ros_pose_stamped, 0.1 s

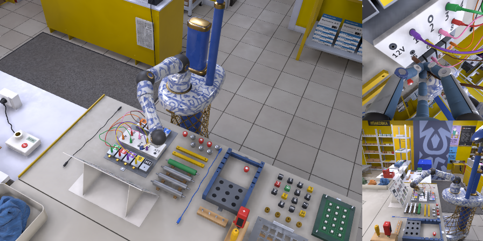R 481 95 934, -50 -38 -78, -65 -43 63, 0, tips 0 -4 147, 6 5 148, -7 4 148. Base. Camera 1516 763 2382, -62 -31 -72, -49 87 4
pose: {position: {x: 0.4809, y: 0.0949, z: 0.9339}, orientation: {x: 0.835, y: -0.438, z: -0.138, w: 0.302}}
gripper: {position: 0.0000}
thumb: {thumb_x: 0.0000, thumb_y: -0.0038, thumb_z: 0.1472}
index: {index_x: 0.0063, index_y: 0.0046, index_z: 0.1482}
middle: {middle_x: -0.0069, middle_y: 0.0042, middle_z: 0.1479}
base: {forward: 0.0000, left: 0.0000, turn_left: 0.000}

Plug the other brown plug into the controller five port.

pose: {position: {x: 0.4810, y: 0.0949, z: 0.9341}, orientation: {x: 0.835, y: -0.438, z: -0.138, w: 0.301}}
gripper: {position: 0.0068}
thumb: {thumb_x: 0.0000, thumb_y: 0.0092, thumb_z: 0.1399}
index: {index_x: -0.0110, index_y: -0.0066, index_z: 0.1364}
middle: {middle_x: 0.0100, middle_y: -0.0057, middle_z: 0.1365}
